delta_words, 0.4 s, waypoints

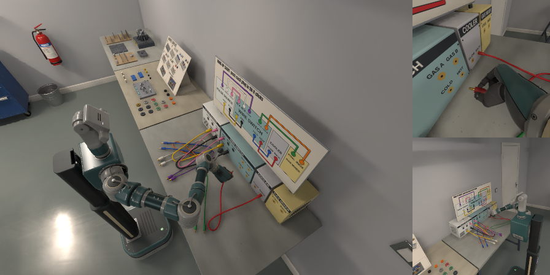R 152 1037 599, 45 79 42, 60 9 -80, 4, tips 16 33 124, 16 58 126, 6 46 62, -10 43 55, -22 42 51. Base. Camera 1979, 0 76 65, 100 -1 0

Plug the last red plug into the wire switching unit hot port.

R right 62 down 39 near 14 tipnear 7 cw 8 tipleft 1 close 4t505535483i507466481m500499501r500500500l500500500 B500500500
